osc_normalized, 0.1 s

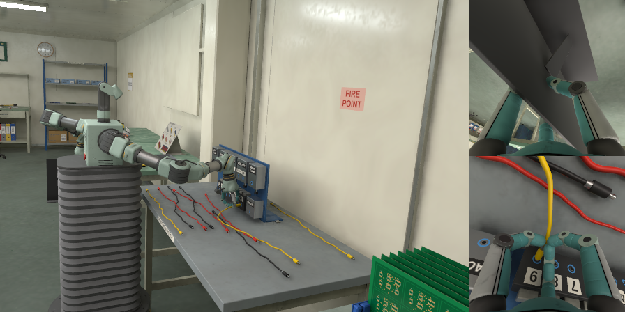R 610 -376 39, 19 -2 -98, 14 99 1, 2, tips 0 -11 134, 8 5 134, -3 6 130. L -65 678 51, -2 25 -97, 3 -97 -25, 0, tips 0 7 146, 5 -6 146, -4 -6 145. Base. Camera -179 -2113 650, 40 90 -18, 91 -40 6

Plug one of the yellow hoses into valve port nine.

[-0.048, 0.000, 0.000, 0.000, 0.000, 0.000, 1.00, 0.000, 0.000, 0.000, 0.000, 0.000, 0.000, 0.000, 0.000, 0.000, 0.005, 0.000, 0.000, 0.000, 0.000, 0.000, 0.19, 0.000, 0.000, 0.000, 0.000, 0.000, 0.000, 0.000, 0.000, 0.000, 0.000, 0.000, 0.000]
